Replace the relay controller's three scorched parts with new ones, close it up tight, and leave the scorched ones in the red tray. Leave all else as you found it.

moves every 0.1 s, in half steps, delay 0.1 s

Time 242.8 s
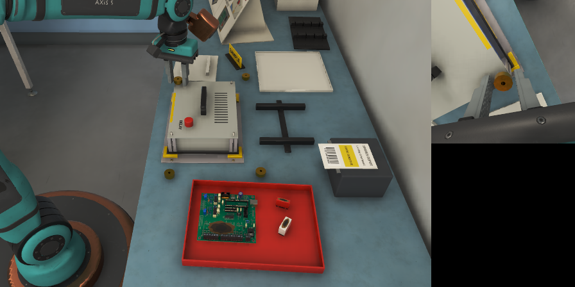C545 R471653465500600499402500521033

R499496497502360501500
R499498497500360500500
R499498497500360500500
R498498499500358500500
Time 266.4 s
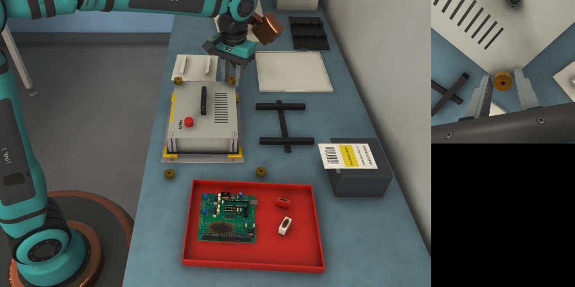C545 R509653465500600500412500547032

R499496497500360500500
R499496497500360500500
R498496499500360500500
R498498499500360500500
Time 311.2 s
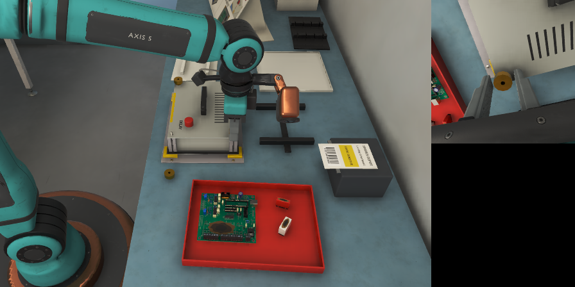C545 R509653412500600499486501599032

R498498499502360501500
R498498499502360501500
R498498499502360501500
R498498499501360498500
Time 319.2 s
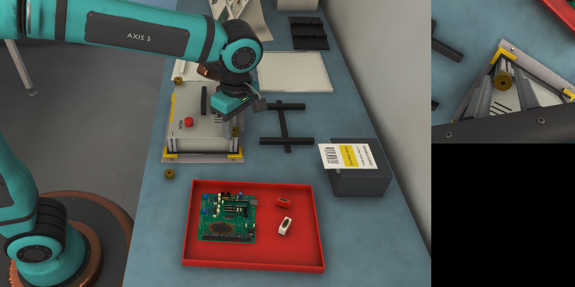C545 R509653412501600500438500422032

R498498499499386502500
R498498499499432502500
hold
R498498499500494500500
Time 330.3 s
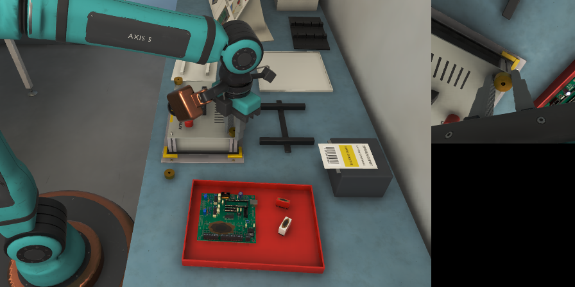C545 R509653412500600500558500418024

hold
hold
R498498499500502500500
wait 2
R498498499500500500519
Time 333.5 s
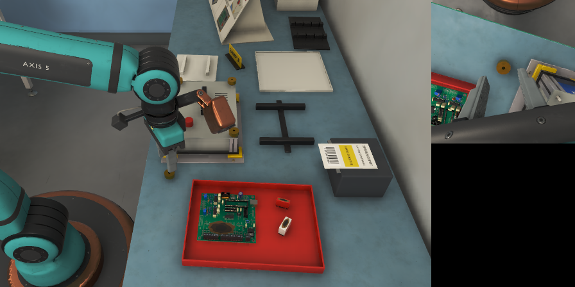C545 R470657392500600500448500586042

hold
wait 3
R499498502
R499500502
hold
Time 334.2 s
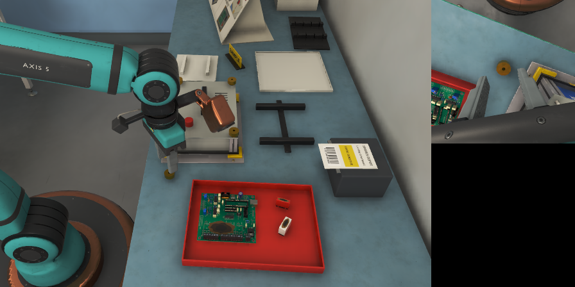C545 R470657392500600500446500584042

hold
hold
R497526501
R496552501
R496566501
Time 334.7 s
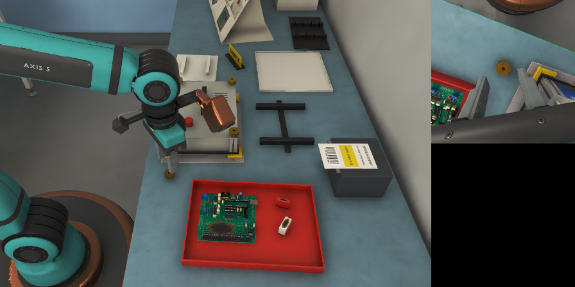C545 R470659393500600500446500584042

R498556499
R498534499
hold
hold
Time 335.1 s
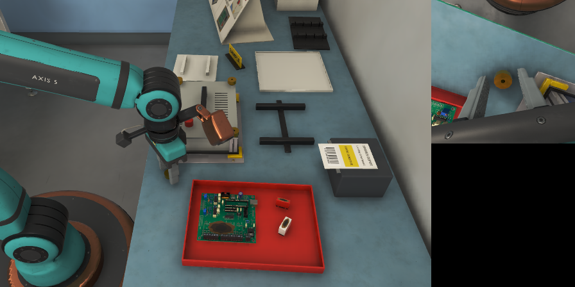C545 R470668392500600500446500584042

hold
R500498500500498500460
R500498500500498500460
R498498499500500500460
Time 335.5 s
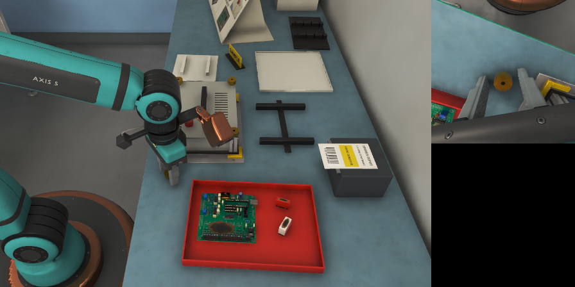C545 R470668392500600500445500584042

R497498501
hold
R497498501500500500471
R498494499500494500500
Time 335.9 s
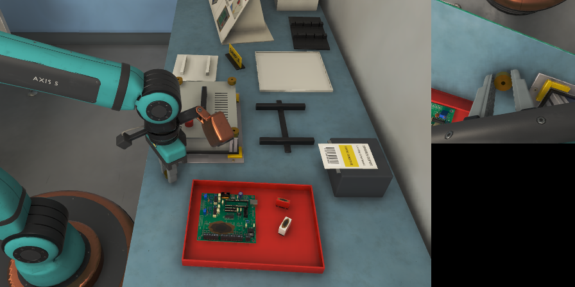C545 R470668393500600500446500584024

R498476499500464500500
R500452500501430498500
R499432502501396498500
R499424504502380501500
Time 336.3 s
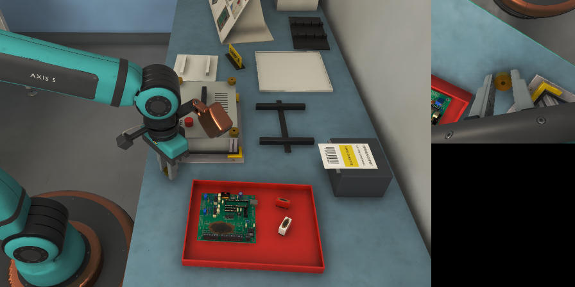C545 R470663393500600500422501563024

R499424508502372501500
R500426513499370502500
R498430523500368500500
R498436533500368500500
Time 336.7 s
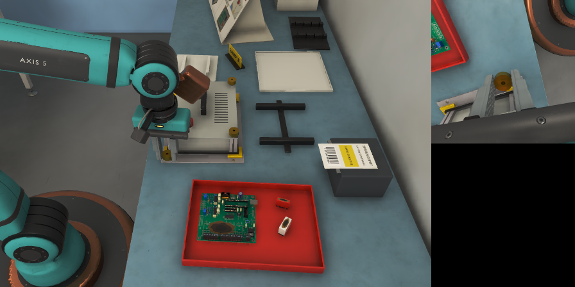C545 R470650394500600500400500494024

R501452549500368500500
R501470562499368502500
R503488569499368502500
R502500571501368503500
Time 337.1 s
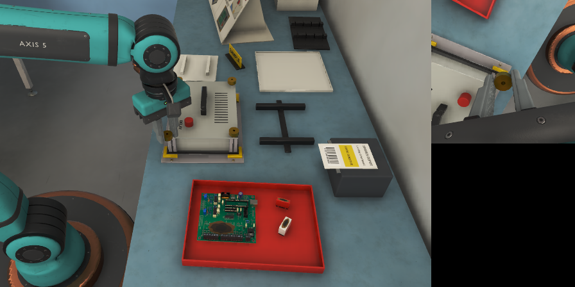C545 R471644403500600499432500426024

R502518560502368501500
R500530547502374501500
R499528527500410500500
R497516514500452500500
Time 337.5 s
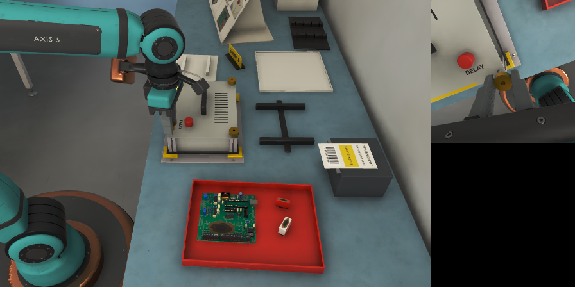C545 R471648412500600500497500400024

hold
hold
hold
R500504500500500500500
R501510498
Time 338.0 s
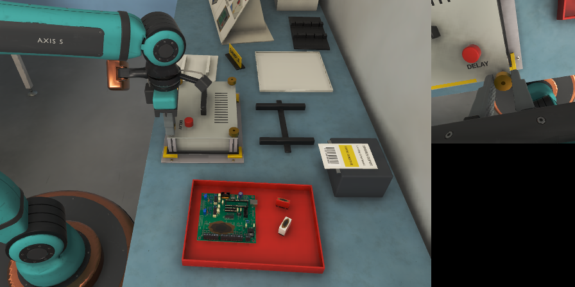C545 R471649413500600500503500400024

R500518500
R498518499500508500500
R498512499500546500500
R498506499500590500500
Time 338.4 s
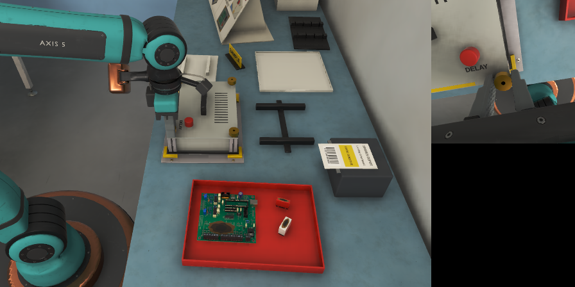C545 R471652413500600500503500400024

R498502499500626500500
R498502499500640500500
R498502499500646500500
R498502499500646500500
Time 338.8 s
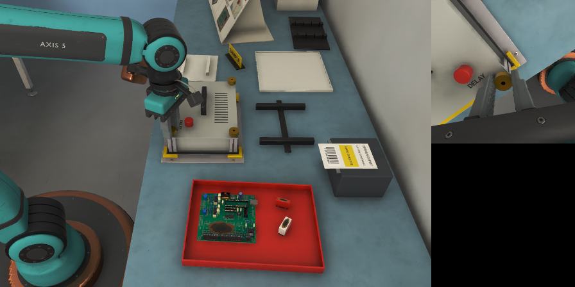C545 R471652413500600500447500415024

R498502499500646500500
R498502499500646500500
R498502499500646500500
R498502499500646500500
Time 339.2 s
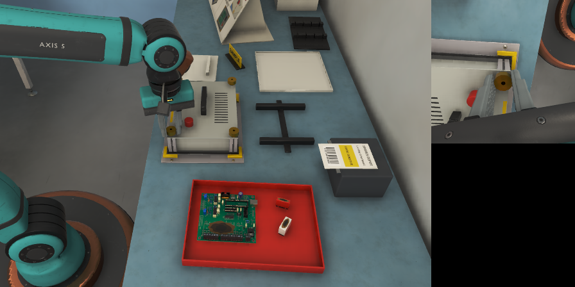C545 R471652412500600500402500482024

R498502499500646500500
R500502500500646500500
R500502500500646500500
R500502500500646500500
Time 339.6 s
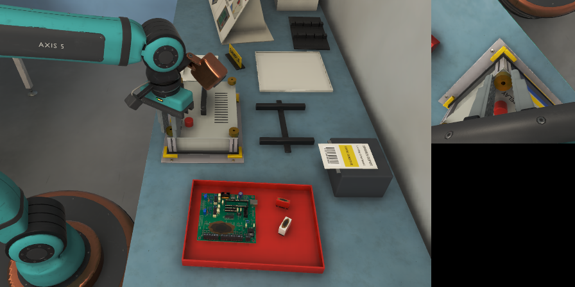C545 R471652412500600500421500561024

R500502500500646500500
R500502500500646500500
R500502500500646500500
R500502500500646500500
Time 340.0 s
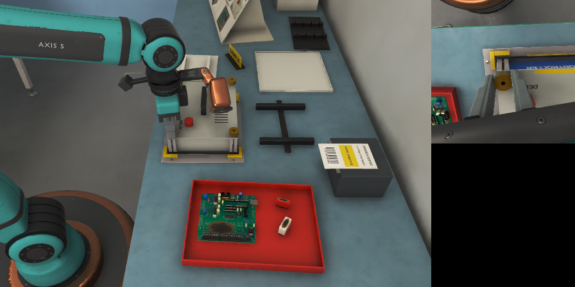C545 R471652413500600500502500600024

R500502500500644500500
R500502500500644500500
R500502500500646500500
R501502498500646500500
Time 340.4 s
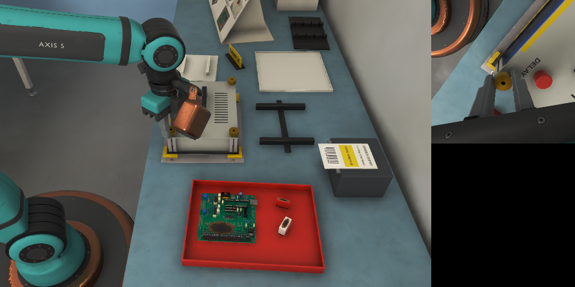C545 R471652413500600500568500573024

R501502498500646500500
R501502498500646500500
R499502497500646500500
R499502497500646500500
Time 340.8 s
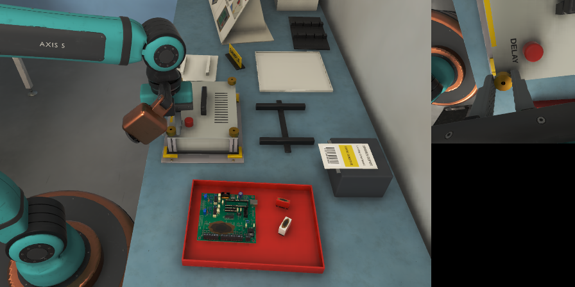C545 R471652413500600500599500489024

R499502497500644500500
R499502497500612500500
R498502499500568500500
hold
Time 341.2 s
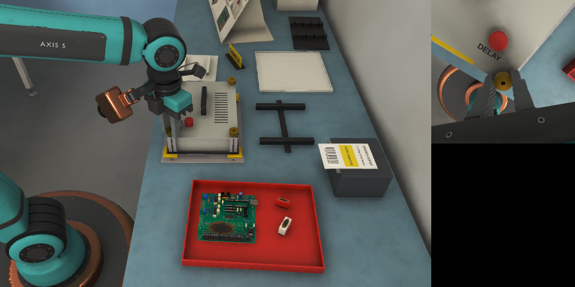C545 R471652413500600500565500424024

hold
hold
hold
R498502499500464500510
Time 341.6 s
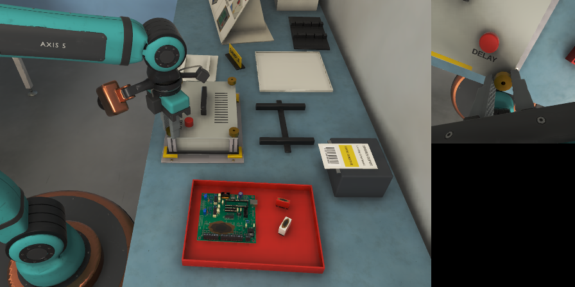C545 R471652413500600500560500420024

R498502499500428500509
R498502499500390500500
R496498499500372500500
R496498499500362500500
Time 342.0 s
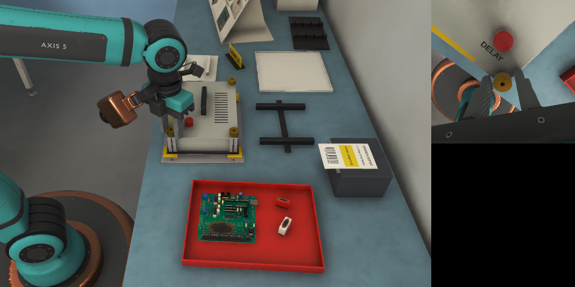C545 R471653413500600500591500459033

R498498499500360500500
R498498499501360498500
R498498499501360498500
R498498499501358498500
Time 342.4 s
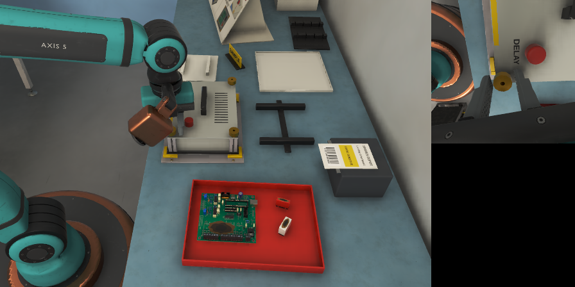C545 R471653413500600500596500528033

R498498499500358500500
R497498501500358500500
R497498501501360498500
R497498501501360498500
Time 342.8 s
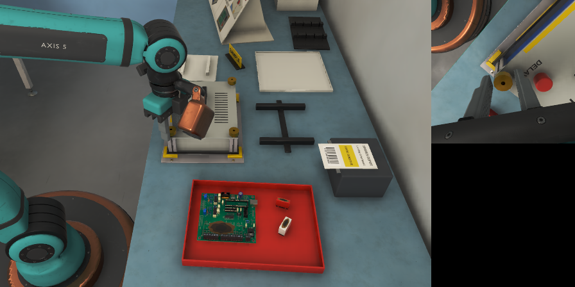C545 R471653413499600500536500593033

R498498499501360498500
R498498499500358500500
R498498499500358500500
R498496499500358500500
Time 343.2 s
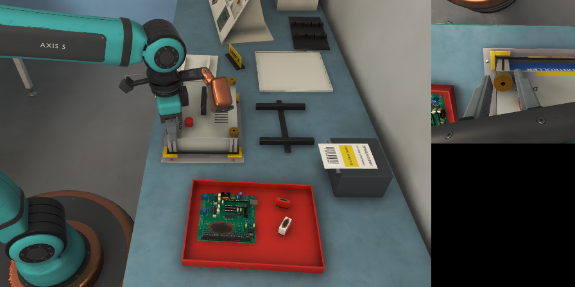C545 R471653413500600500467500594033

R498496499502360501500
R498498499502360501500
R500498500502360501500
R500498500500358500500
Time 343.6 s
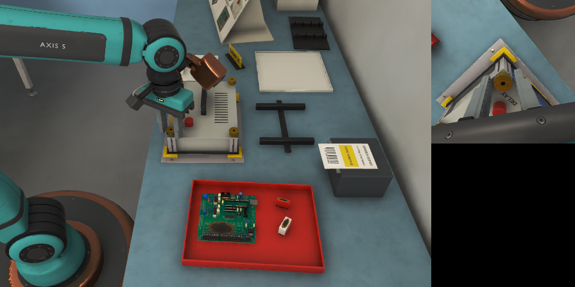C545 R471653413500600500405500532033

R498498499500358500500
R498498499500360500500
R498498499502360501500
R498498499502360501500
